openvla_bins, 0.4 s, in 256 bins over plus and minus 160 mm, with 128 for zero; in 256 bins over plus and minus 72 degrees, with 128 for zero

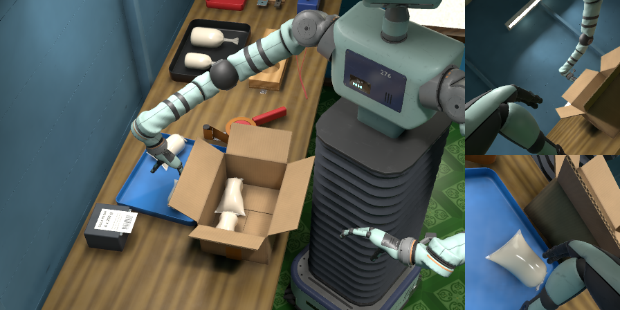R -202 67 1962, -25 69 68, 92 38 -5, 81, tips 13 -11 103, 18 89 104, 3 89 105. L 309 222 1532, -52 36 78, 74 64 20, 81, tips 13 10 103, 18 -89 104, 3 -89 105. Base. Camera 1585, -5 -68 -73

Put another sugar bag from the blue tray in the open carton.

149 159 141 128 129 129 255 128 128 128 128 128 128 128 128 128 128 128 128 128 128 128 255 128 128 128 128 128 128 128 128 128 128 128 128
